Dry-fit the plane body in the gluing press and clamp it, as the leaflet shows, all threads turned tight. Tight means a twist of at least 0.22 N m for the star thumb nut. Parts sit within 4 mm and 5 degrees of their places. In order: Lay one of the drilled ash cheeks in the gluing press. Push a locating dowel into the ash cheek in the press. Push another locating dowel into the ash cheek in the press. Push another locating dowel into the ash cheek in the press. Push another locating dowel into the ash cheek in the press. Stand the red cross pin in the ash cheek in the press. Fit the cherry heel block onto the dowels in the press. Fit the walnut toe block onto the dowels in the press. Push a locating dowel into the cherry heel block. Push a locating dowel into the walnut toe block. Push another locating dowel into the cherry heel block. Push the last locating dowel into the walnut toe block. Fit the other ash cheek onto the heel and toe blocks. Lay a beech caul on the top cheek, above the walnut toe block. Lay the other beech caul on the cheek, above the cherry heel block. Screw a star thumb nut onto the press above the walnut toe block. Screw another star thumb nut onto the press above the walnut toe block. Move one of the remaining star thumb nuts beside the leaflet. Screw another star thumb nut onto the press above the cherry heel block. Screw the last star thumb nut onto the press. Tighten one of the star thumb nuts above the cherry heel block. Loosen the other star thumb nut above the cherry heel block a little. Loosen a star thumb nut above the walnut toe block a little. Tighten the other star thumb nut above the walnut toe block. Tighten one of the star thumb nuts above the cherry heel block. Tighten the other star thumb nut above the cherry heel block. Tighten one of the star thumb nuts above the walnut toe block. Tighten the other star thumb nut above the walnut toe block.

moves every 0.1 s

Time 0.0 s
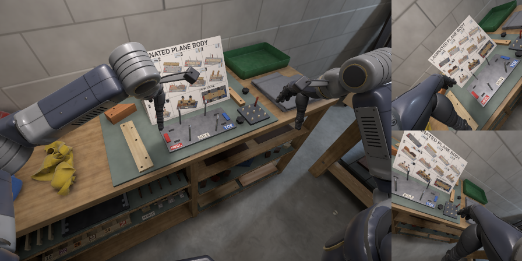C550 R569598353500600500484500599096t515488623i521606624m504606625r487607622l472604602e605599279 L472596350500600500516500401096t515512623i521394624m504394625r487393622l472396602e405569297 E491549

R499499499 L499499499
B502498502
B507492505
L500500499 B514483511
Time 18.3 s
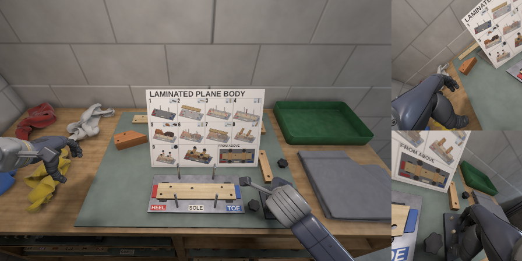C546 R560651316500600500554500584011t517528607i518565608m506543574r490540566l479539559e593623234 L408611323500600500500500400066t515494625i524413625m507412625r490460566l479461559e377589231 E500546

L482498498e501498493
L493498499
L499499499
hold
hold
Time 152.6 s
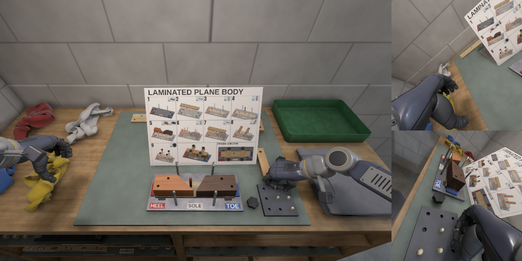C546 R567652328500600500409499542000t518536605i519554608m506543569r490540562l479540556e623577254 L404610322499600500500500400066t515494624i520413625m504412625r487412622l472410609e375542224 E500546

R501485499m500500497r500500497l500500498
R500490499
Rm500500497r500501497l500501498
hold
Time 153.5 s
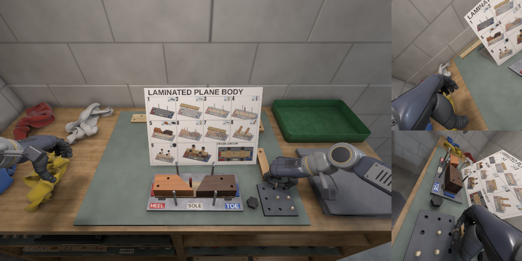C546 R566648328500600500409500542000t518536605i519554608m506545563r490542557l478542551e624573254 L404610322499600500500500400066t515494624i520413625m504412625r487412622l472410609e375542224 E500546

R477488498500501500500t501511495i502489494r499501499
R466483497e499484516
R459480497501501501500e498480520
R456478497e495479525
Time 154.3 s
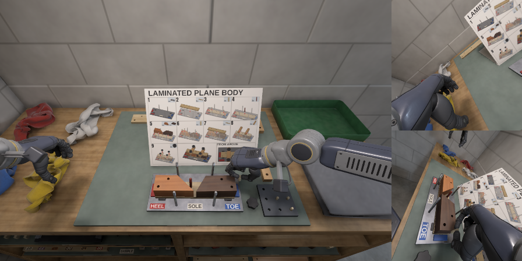C546 R530633326498600501410498544000t516536606i521553609m506545563r490542556l478542551e618557275 L404611322499600500500500400066t515494624i520413625m504412625r487412622l472410609e375542224 E500546

R451487499e474481540
R450490500500502501500t504511495i501489493r500501500e470485541
R450495501501502501500e467492540
R450500502e465502538
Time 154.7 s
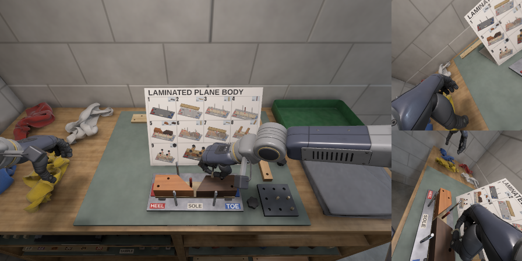C546 R511629327497600502411496545000t518536606i519553609m506545563r490543556l478542551e605550292 L404610322499600500500500400066t515494624i520413625m504412625r487412622l472410609e375542224 E500546

R450502503500501502500e463510535
R450504504500502502500e461514532
R453505504e460515528
R457505503501501501500e464516522
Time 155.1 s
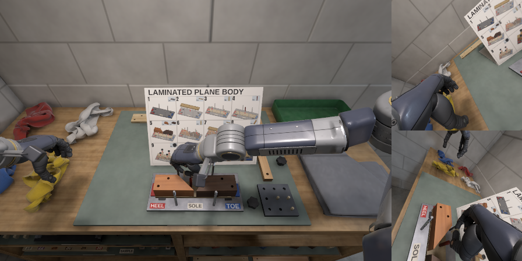C546 R487631329496600502412495547000t518536606i519553609m506545563r490543556l478542551e588554307 L404610322499600500500500400066t515494624i520413625m504412625r487412622l472410609e375542224 E500546

R464505502e467513517
R472504501
R482504501
R491508500
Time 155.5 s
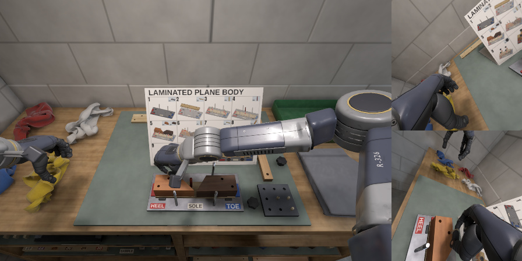C546 R476634330495600502412495547000t518536606i519553609m506545563r490543556l478542551e577559312 L404610322499600500500500400066t515494624i520413625m504412625r487412622l472410609e376542224 E500546

R497507500
hold
hold
hold
R502501498501501500500
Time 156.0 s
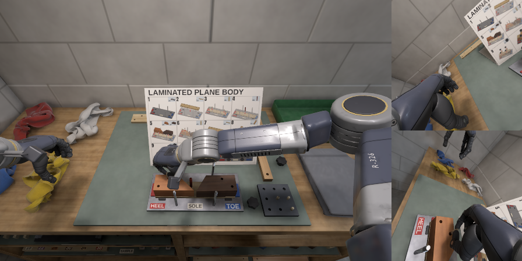C546 R475635330495600503412494547000t518536606i519553609m506545563r490543556l478542551e576561313 L404610322499600500500500400066t515494624i520413625m504412625r487412622l472410609e375542224 E500546

R502502498502501500500
R502502498502500500500
R502502499
R501502499501500499500
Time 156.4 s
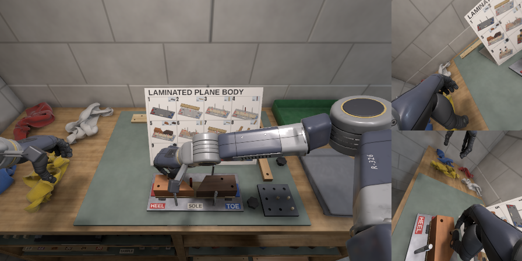C546 R475636330495600505412493547000t518536606i519553609m506545563r490543556l478542551e576562313 L404610322499600500500500400066t515494624i520413625m504412625r487412622l472410609e375542224 E500546

R501503499
R501504499
R501503499
R501502499
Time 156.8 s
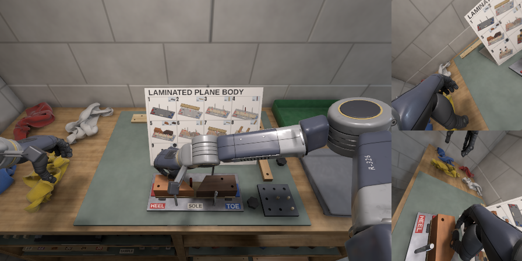C546 R475638330496600505412494547000t518536606i519553609m506545563r490543556l478542551e576564313 L404610322499600500500500400066t515494624i520413625m504412625r487412622l472410609e375542224 E500546

hold
hold
R501502499
R501504499
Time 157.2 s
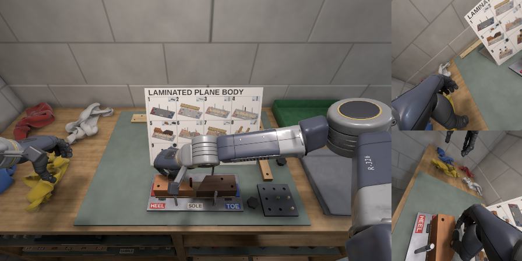C546 R475638330496600505412494547000t518536606i519553609m506545563r490543556l478542551e575564313 L404610322499600500500500400066t515494624i520413625m504412625r487412622l472410609e375542224 E500546

R501505499t501510495i503489492
R501505499
hold
R501502498
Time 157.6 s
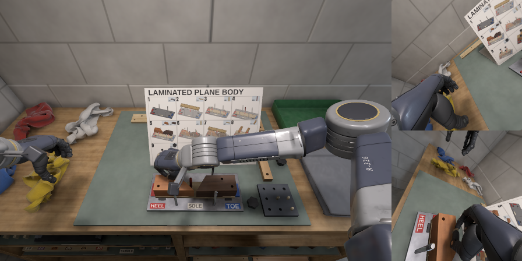C546 R475639330496600505412494547000t518535606i519553608m506545563r490543556l478542551e575565313 L404610322499600500500500400066t515494624i520413625m504412625r487412622l472410609e375542224 E500546

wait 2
Lt505498501i501497500
Lt529483500i502485498m500489501r500496500l500499500
Lt551458488i504462487m500470499r499480498l498497499
Lt549436469i504456478m501450488r497466493l493483491
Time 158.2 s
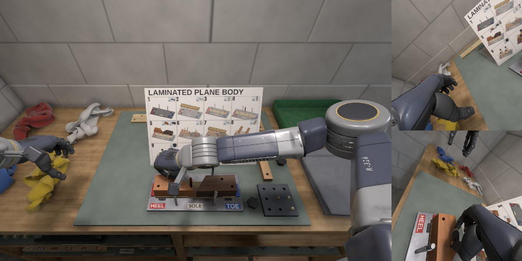C546 R475639330496600505412494547000t518535606i519553608m506545563r490543556l478542551e575565313 L404610322499600500500500400066t535484625i522402624m503405626r487409622l472410609e375542224 E500546

Lt519427456i504467479m501451478r496454479l489472481
Lt490443462m501468479r496466479l491474480
Li501492492
Lt489491496i499499499m500497497
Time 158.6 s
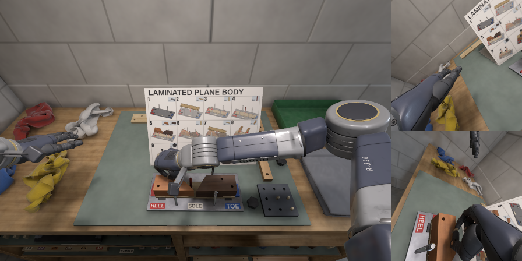C546 R475639330496600505412494547000t518535606i519553608m506545563r490543556l478542551e575565313 L404610322499600500500500400033t566403578i526361602m504349605r483359602l461381590e375542224 E500546

Lt496506506i493521517m499522515r500508507l499500500
Lt494521512i490554529m499568521r502546521l501517512
Lt484534510i493580521m501598488r506589503l509560514
Lt472542500i498565507m502576457r507586463l516578483
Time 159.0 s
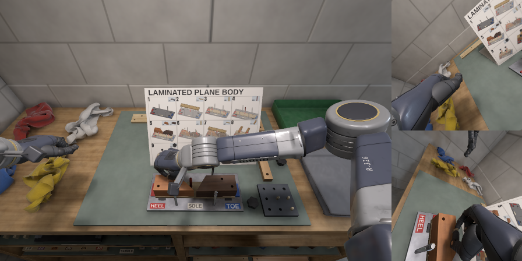C546 R475639330496600505412494547000t518535606i519553608m506545563r490543556l478542551e575565313 L404610322499600500500500400000t551418588i516412628m503421621r485411620l464405603e375542224 E500546

Lt473535493i500535498m503535453r505549447l513557459
Lt481523496i501512498l510520465
Lt491508496i500503499m500502493
Lt496503498i500503499m500501498r500500497l501500495
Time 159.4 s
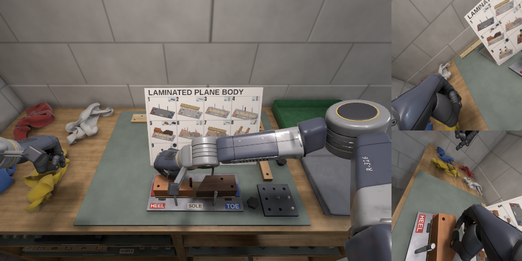C546 R475639330496600505412494547000t518535606i519553608m506545563r490543556l478542551e575565313 L404610322499600500500500400000t523453583i517448626m506456575r490459567l478462564e375542224 E500546

R501499499 Lt498503498i500504499l500499496
hold
Lt499501499l500500499
hold
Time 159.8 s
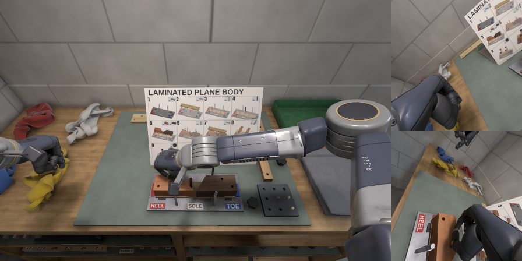C546 R475639330496600505412494547000t518535606i519553608m506545563r490543556l478542551e575565313 L404610322499600500500500400000t522456581i517452625m506457574r490459566l478461560e375542224 E500546

Rt500507497i501493496 L504500499500501500500
Rt500501499i500499499 L512502500501504499500
R501500499t500499500i500501500 L523504501502508499500
Rt500497500i499503500 L534506502502512499500
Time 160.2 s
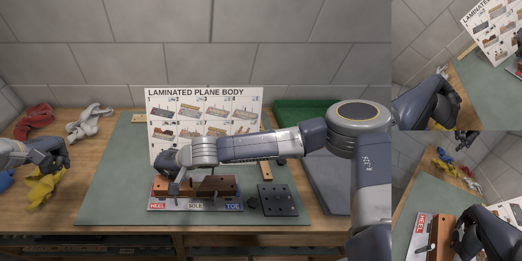C546 R475639330496600505412494547000t518535606i519554608m506545563r490543556l478542551e575565313 L409611323501600501494502400000t521456580i517452625m506457574r490459566l478461560e375544226 E500546

R501498499t500496501i499503500 L542509503502515498500e494511521
R503491499t500494502i499508500m500500502r500499501l500499501 L546510503502517498500e494510525
R507486498500502500500t500494501i499510500m500499505r500500503l500500503 L548510503502518498500e494513529
R516487496500505500500t499498499m500500506r500498506l500499504 L549509503503518497500e496515532
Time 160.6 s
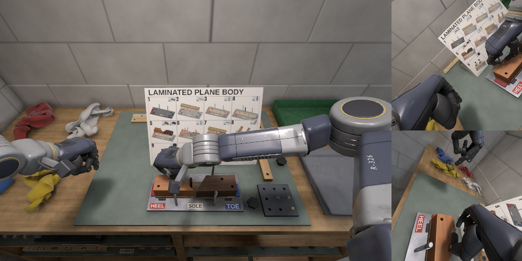C546 R477636330496600505413494548011t518528608i518562608m506545565r490542558l478541552e577563312 L428616324504600504470505405000t521456580i517452625m506457574r490459566l478461560e372549236 E500546

R525487495499508501500m500500506r500499503 L549510503503518497500e497516534
R535486494499512500500m500499505r500497504l501497504 L549510503503518498500e498517536
R542485494499514500500m500499504r500498503l501498503 L549510503503518498500e502518540
R547484493499516500500m500499503r500499503l501499503 L549510503503518497500e505517541
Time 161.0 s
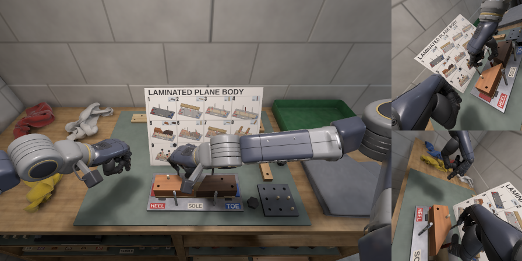C546 R490630328496600505422494562012t517528606i518566608m506544572r490539563l478539557e589560306 L449620326509599506445510417000t521456580i517452625m506457574r490459566l478461560e372556252 E500546

R549484493499517500500r500500502 L547510503503517498500e508515542
R550485493499517499500 L543509503502516498500e510514540
R550488493499517499500r500501501l500500501 L538508502502514498500e512512535
R551494492498517500500r500501501 L531506502502511498500
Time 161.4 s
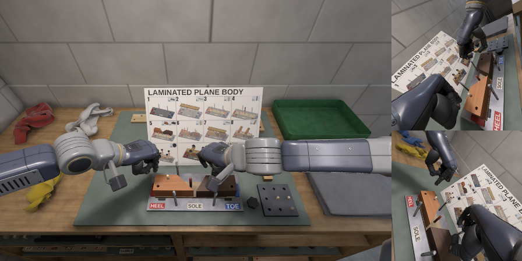C546 R512624325498600504441495580012t517528606i518566608m506543574r490540565l479539559e605556293 L468624328514599506427514433000t521456580i517452625m506457574r490459566l478461560e376562269 E500546

R551502492498517500500e532497460 L522506501502508499500
R550510492499517499500 L512508500501504499500
R548516493499517499500 L505508499
R546522493499516499500 L501505499500501500500
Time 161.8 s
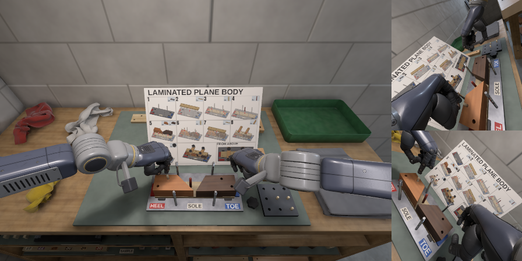C546 R534627323499600503463497593012t517528606i518566608m506543574r490540566l478539560e618558275 L474628329515599507422516439000t521456580i517452625m506457574r490459566l478461560e378565274 E500546

R544526493499515499500e516514462 Le501500502
R543527494499515500500
R543527495499515500500
R542527494499514499500
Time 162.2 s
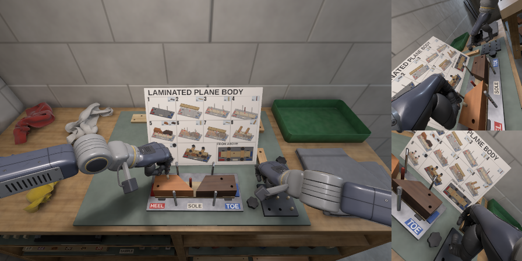C546 R551638321499600502483498599012t517528606i518566608m506543574r490540566l478539560e624566257 L474628329515599507422516440000t521456580i517452625m506457574r490459566l478461560e378565275 E500546

R538524494499513499500
R531520495499511500500e501508478
R523517497499508500500
R513514498500505500500
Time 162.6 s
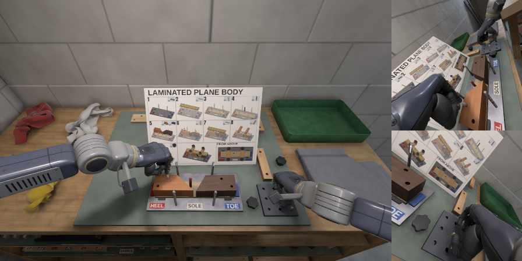C546 R567649319499600500502500600012t517528606i518566608m506543574r490540566l478539560e625570246 L474628329515599507422516440000t521456580i517452625m506457574r490459566l478461560e378565275 E500546

R505511498
R502505499
R500501499500500499500
hold
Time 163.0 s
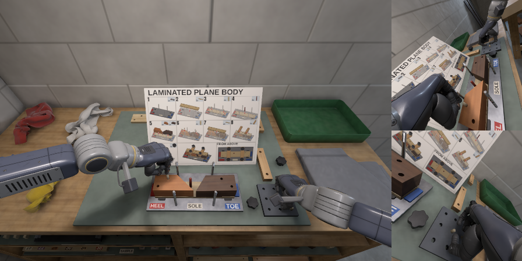C546 R569652318500600500504500600012t517528606i518566608m506543574r490540566l478539560e625573244 L474628329515599507422516440000t521456580i517452625m506457574r490459566l478461560e378565275 E500546

hold
hold
hold
L499499499
R499499499 L498499499
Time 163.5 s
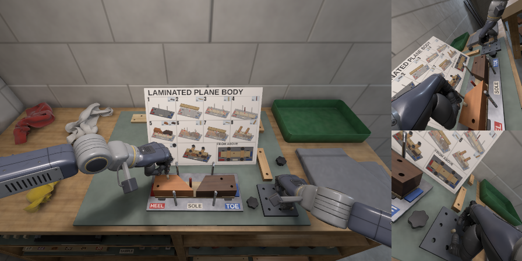C546 R568652318500600500504500600012t517528606i518566608m506543574r490540566l478539560e625573244 L474628329515599506422516440000t521456580i517452625m506457574r490459566l478461560e378565275 E500546

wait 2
L500500499
R500500499t500502500i500497499
R500503499t500505500i500495500 L500504499
R500506499i500495500 L499508499
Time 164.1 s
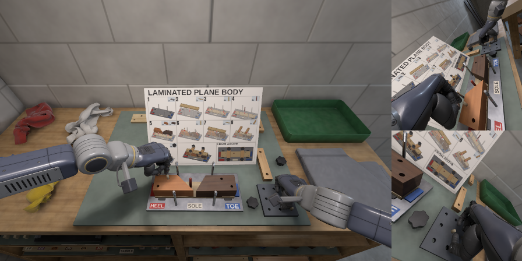C546 R568652318500600500504500600008t517530606i518564608m506543574r490540566l478539560e625573244 L474629329515599507422516440000t521456580i517452625m506457574r490459566l478461560e378566274 E500546

R500508499i500495500 L500509499
R499507499i501495500 L500508499
R500504500t501501500i501495500 L500507499
R500502499t501502500i501495500 L499507499
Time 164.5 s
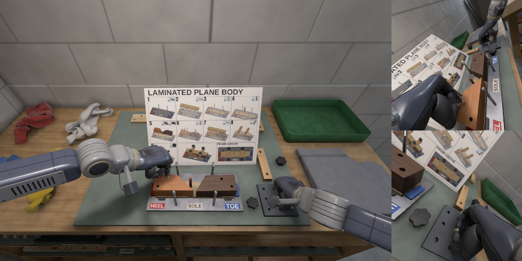C546 R568655319500600500504500600002t517534606i519558608m506543574r490540566l478539560e624576244 L474632329515599507422516440000t521456580i517452625m506457574r490459566l478461560e378568274 E500546

Rt500503500i500495500 L498509499
Rt500503500i500497500 L497511500
Rt500500499i500498498 L496514499
Rt500502498i501496497m500500498r500500498l501501498 L495517499i500501500
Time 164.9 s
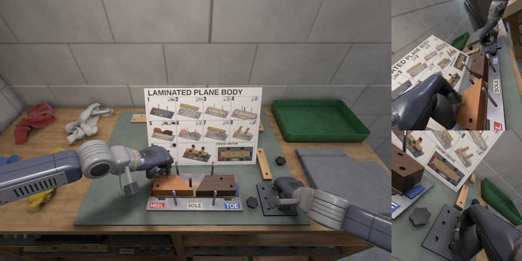C546 R568656319500600500504500600000t518535607i519555609m506543574r490540566l478539560e624576245 L474633330517598508422518440000t521456580i517451625m506457574r490459566l478461560e378570275 E500546

Rt500503498m500500497r500500497 L495520498i500501500e502506502
Rt500502499m500500497r500500497l501500497 L495523498i500501500
Rt500502499m500500497r500500497l500500498 Li500501500
Rt500503498i501495497m500500497r500500497l500500498 L494523497
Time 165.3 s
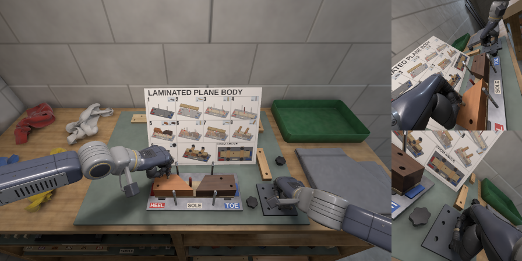C546 R568656319500600501504499600000t518535606i519555608m506543570r490540562l479539557e624577245 L474633331518598509422520440000t521456580i517453624m506457574r490459566l478461560e378570275 E500546

Rt500504498i501494497m500500497r500500497l501501498
Ri501494496m500500497r500500497l501501498
Rm500500497l500501498 L495517497
Rm500500497r500501497l500500498 L496510496
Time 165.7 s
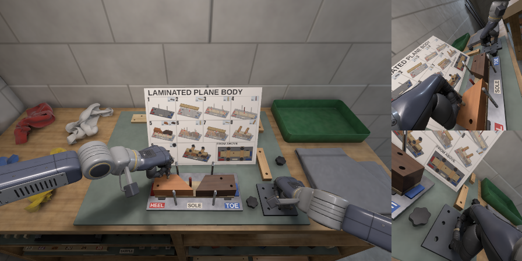C546 R568656319500600500504500600000t518536605i519555608m507544566r490540559l479541554e624577245 L474633331518598509422519440000t521456580i517453624m506457574r490459566l478461560e378570275 E500546

Rm500500497l500500498 L497508497i500499500
Rt500502499i501495497m500501498l500501498 Li500499500
Rt500501500i500497499r500501499
Rt500499500m500501501r499501500 Li500498501
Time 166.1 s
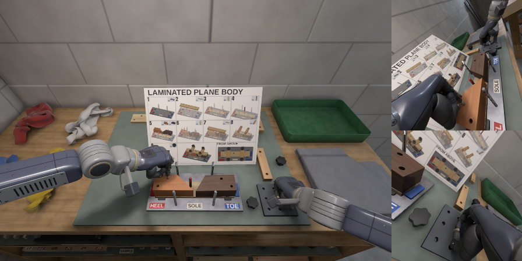C546 R568656319500600500504500600000t518536605i519555608m507544563r490541557l478541552e624576244 L474633330517598508422518440000t521456580i517453624m506457574r490459566l478461560e378569275 E500546

Rm500500502r499501501l500499501
R499496500t500501499m500500502r500500502l501499502
R500492500m500500502
R500487499t500502499i501497498 Li500500499
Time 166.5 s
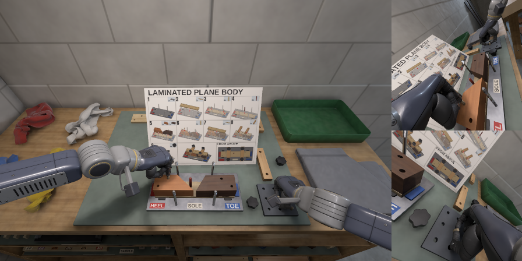C546 R568654319500600500504500600000t518535606i519555608m507544566r490542558l479541553e624575245 L474633330516598508422518440000t521456580i517451625m506457574r490459566l478461560e378569275 E500546

R500484499t500502500r500500501l500500501 Li500501499
R499488500
Ri500497499e501492505
L497509497i500502500
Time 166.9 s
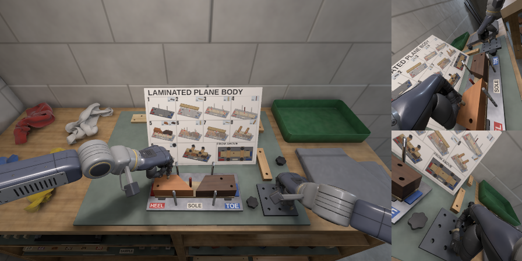C546 R568649319500600500504500600000t518535606i519554608m507545566r490542559l478541554e625571245 L474633330516598508422518440000t521456580i517450625m506457574r490459566l478461560e378569275 E500546

Li500503500
hold
hold
L499506498i500503499
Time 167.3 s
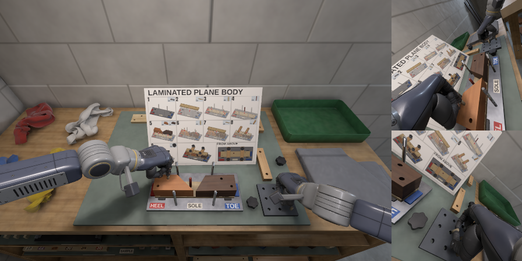C546 R568649319500600500504500600000t518535606i519554608m507544566r490542559l478541554e625570246 L474633330516598508422518440000t521456580i517451625m506457574r490459566l478461560e378569275 E500546

L500503499
L498503498
L496504497
L496507497i500503499
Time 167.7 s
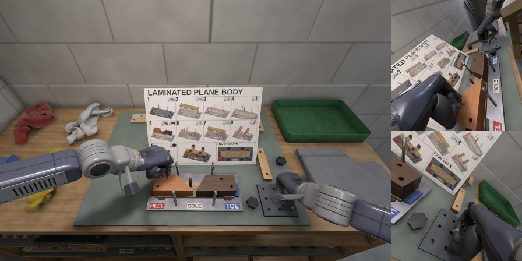C546 R568649319500600500504500600000t518535606i519554608m507544566r490542559l478541554e625570245 L474633329516598507422517440000t521456580i517451625m506457574r490459566l478461560e378569274 E500546

L496509498
L496512498
L495515499
L495517498
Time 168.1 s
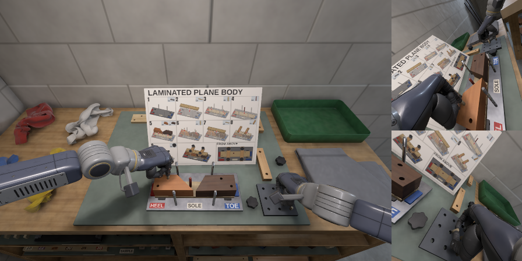C546 R568650319500600500504500600000t518535606i519554608m507544566r490542559l478541554e625571246 L474633330517598508422519440000t521456580i517452625m506457574r490459566l478461560e378570275 E500546

L494520498
L494522498
L494525498i500502499
hold
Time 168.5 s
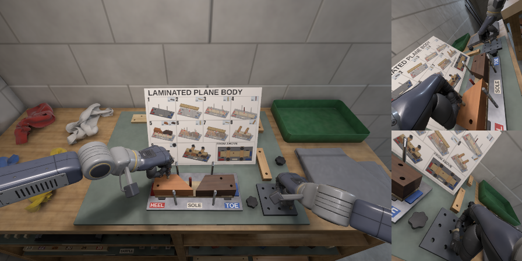C546 R568650319500600501504499600000t518535606i519554608m507544566r490542559l478541554e625571247 L475633331519598510422521440000t521456580i517453624m506457574r490459566l478461560e378571275 E500546

R499500501499500500500
hold
L493524497i500501500
L494517496e502502503
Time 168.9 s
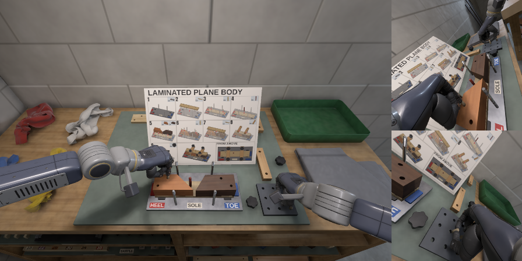C546 R568650319500600500504500600000t518535606i519554608m507544566r490542559l478541554e625570247 L474633331518598509422520440000t521456580i517453624m506457574r490459566l478461560e378571275 E500546

L496510496e501497504
L497508497
hold
hold
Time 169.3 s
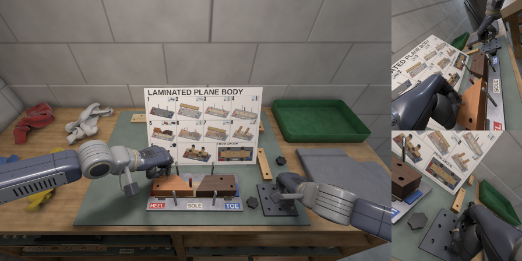C546 R568649319500600500504501600000t518535606i519554608m507544566r490542559l478541554e625570246 L474633330516598508422518440000t521456580i517452625m506457574r490459566l478461560e378569275 E500546

Li500503499
hold
L499505499
L500503499i501504499
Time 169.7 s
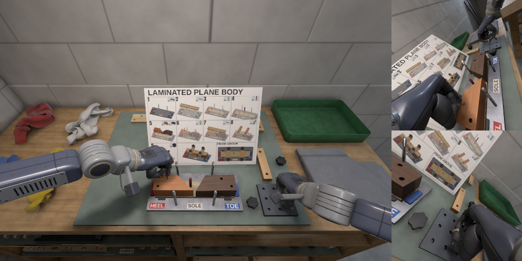C546 R568649319500600500504500600000t518535606i519554608m507544566r490542559l478541554e625570246 L475633330516598507422517440000t521456580i517452625m506457574r490459566l478461560e378569275 E500546

L498503498
L496504497
L496507497i500503499
L496510497
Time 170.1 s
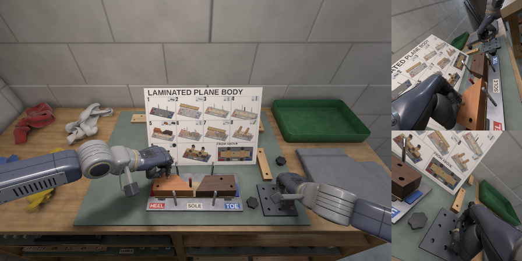C546 R568649318500600500504500600000t518535606i519554608m507544566r490542559l478541554e625570246 L474633330516598507422517440000t521456580i517452625m506457574r490459566l478461560e378569275 E500546

L496513498
L495516499
L494518499
L494521498
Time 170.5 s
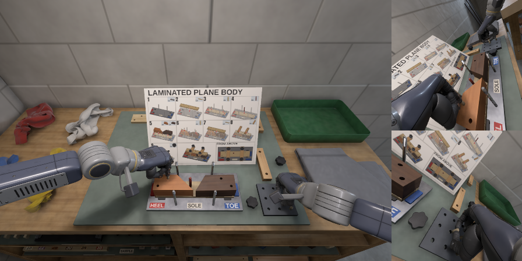C546 R568650319500600500504500600000t518535606i519554608m507544566r490542559l478541554e625570247 L474634331518598509422519440000t521456580i517453624m506457574r490459566l478461560e378570275 E500546

L494524498i500502499
L494526498
L494526498
L494522499i499497501
L493522498
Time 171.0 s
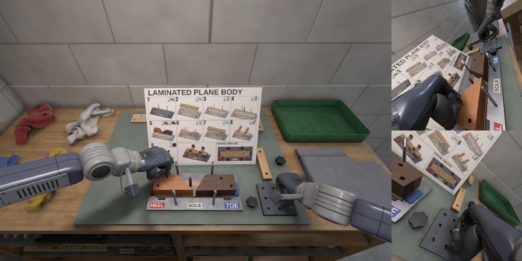C546 R568650319500600500504500600000t518535606i519554608m507544566r490542559l478541554e625570247 L474635331518598509422520440000t521457580i518456623m506457574r490459566l478461560e378571275 E500546

L492522497i499496501
Rt501503499 L493522497i499496501
L495522497i500499500
L495522498
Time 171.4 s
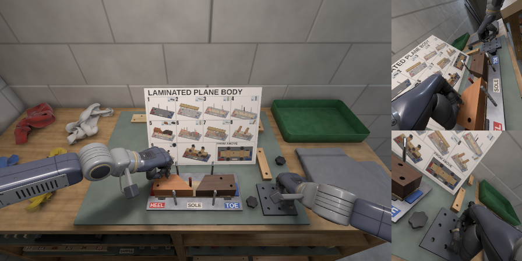C546 R568649319500600500504500600000t518535606i519554608m507544566r490542559l478541554e625570247 L474635331518598509422520440000t521456580i518455624m506457574r490459566l478461560e378571275 E500546

L494521498i499496501
L495513497i499495501
L496505497i499495501
L498503498
